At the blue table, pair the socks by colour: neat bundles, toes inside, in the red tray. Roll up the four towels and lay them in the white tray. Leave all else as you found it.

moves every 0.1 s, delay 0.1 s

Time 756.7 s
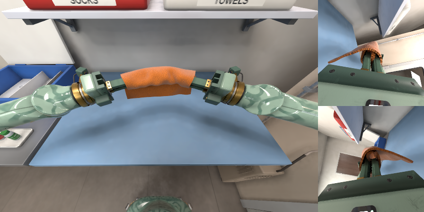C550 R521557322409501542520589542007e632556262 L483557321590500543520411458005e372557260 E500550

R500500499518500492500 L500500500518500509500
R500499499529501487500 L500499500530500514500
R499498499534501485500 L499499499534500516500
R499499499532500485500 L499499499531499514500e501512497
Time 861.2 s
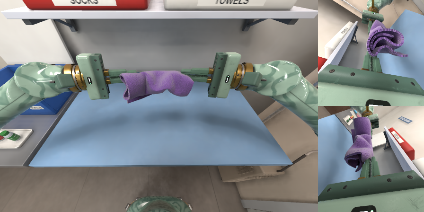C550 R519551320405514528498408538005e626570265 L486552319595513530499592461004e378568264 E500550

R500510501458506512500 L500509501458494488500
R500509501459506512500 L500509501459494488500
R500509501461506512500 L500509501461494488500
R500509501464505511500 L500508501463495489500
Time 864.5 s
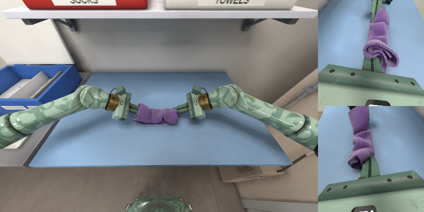C550 R519605325421560513496473596004e619573273 L486605325579560514497527404004e385571273 E500550

hold
hold
hold
hold
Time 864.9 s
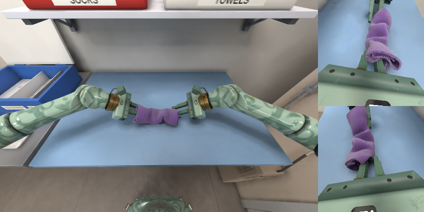C550 R519605325421560513496473596018e619573273 L486605325578561514497527404018e385571273 E500550

R503499499 L497499499
R506498498 L494497499
R511496497 L489496498
R514494497 L486495497
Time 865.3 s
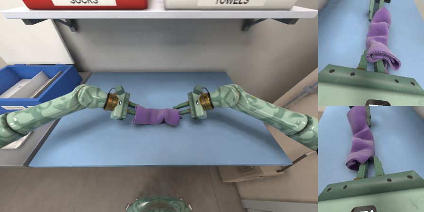C550 R521604324421560513496473596018e620573272 L484604324578561514497527404018e385570272 E500550

R518493497 L482493496
R521493496 L480492495
R522492495 L478492495
R522492495 L478492496
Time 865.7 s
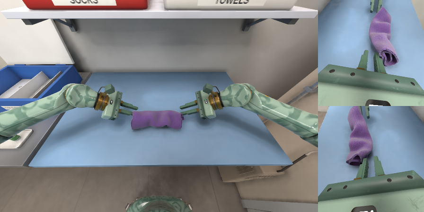C550 R528602323421560513496473596018e624570268 L477602323578561514497527404018e380568268 E500550

R520493496 L480493496
R516494497 L484494496500500499500
R509496498 L491496498
hold
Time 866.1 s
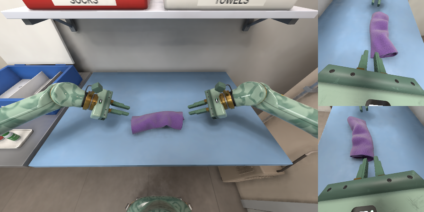C550 R536599322421560513496473596018e629567262 L468599321579560515497527404018e375564262 E500550

hold
R500500500 L500500500
R498499500499500500505e500497502 L501500500499499501504
R492499502496502499500 L505500500495495501500
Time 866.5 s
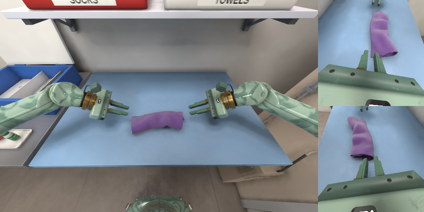C550 R537599322421560513496473596018e629566262 L468599321579560515497527404018e375564261 E500550

R485498503492505498508 L510500500490490501504
R481498503490506498500 L512500500487488502500
R481498503490506498505 L513500500487488502504
R481498504490506497500 L513500500488488502500
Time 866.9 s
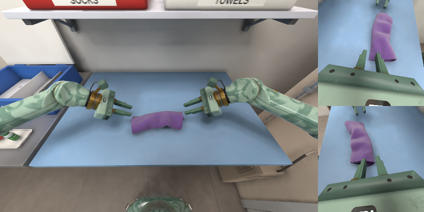C550 R530598323424563511501485599033e626566267 L472599322575564516511513401030e377564264 E500550

R482499503490506497500 L512501500488488501500
R485504503492506498500 L510505500489488501500
R489511502493506498500 L508510499489489501503
R491514501493505498500 L508512499490489501500
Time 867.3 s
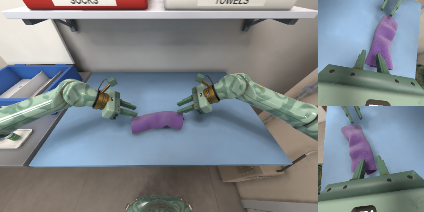C550 R524600325427568509510498599033e620567275 L477601322571568518528496404033e380565269 E500550

R491515501493505498504 L507512500490489501500
R490515501493505498500 L508512500490489501500
R491513501494504498500 L507511500491490501500
R495507501497503498500 L504506500495494500500
